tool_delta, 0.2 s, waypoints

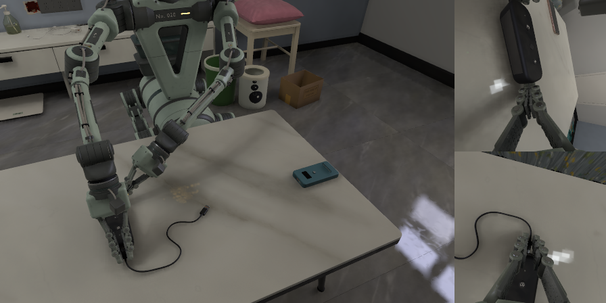R -232 653 433, 17 90 -39, -91 0 -41, 10. L -296 661 611, -64 56 -53, -53 -82 -23, 0. Camera 688, 1 62 78, 100 -2 0

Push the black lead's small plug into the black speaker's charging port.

R498500500500500500490 L501500500500500500500
